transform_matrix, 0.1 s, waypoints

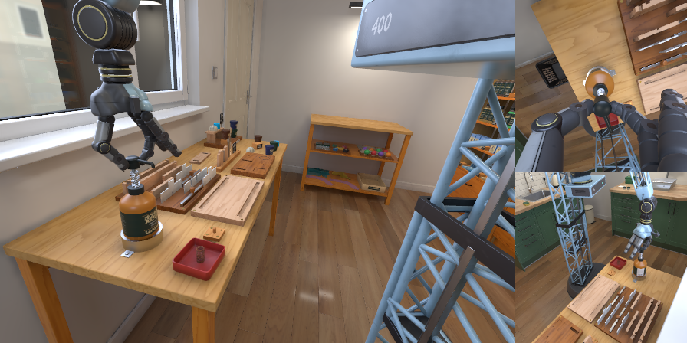R 572 -342 242, -3 -3 -100, -64 -76 4, 21, tips 0 -22 175, 30 108 171, 0 22 177, -30 105 172. Camera 319 220 454, -9 -92 -38, -100 7 7
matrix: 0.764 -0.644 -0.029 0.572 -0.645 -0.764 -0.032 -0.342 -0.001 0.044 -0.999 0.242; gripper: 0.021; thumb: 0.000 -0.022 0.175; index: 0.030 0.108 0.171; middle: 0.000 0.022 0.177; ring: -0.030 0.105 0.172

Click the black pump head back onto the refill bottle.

matrix: 0.761 -0.648 -0.034 0.571 -0.649 -0.760 -0.034 -0.342 -0.004 0.048 -0.999 0.226; gripper: 0.007; thumb: 0.000 0.008 0.160; index: 0.030 0.108 0.170; middle: 0.000 -0.022 0.152; ring: -0.030 0.108 0.170
